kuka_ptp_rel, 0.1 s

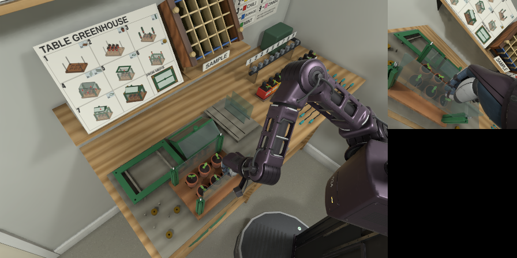R joints 128 -2 -123 112 90 -79 136, 438 26 205, 1 -8 -100, 83 -55 5, 0, tips 13 33 105, 21 43 105, 7 44 105, -8 34 52, -16 30 50. Torso joints 697. Base. Camera 433 410 926, 20 -57 -80, -94 -35 2

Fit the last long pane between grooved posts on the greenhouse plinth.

PTP_REL {A1 -2.38, A2 -0.47, A3 -0.77, A4 -0.12, A5 -2.11, A6 -0.16, A7 1.61}
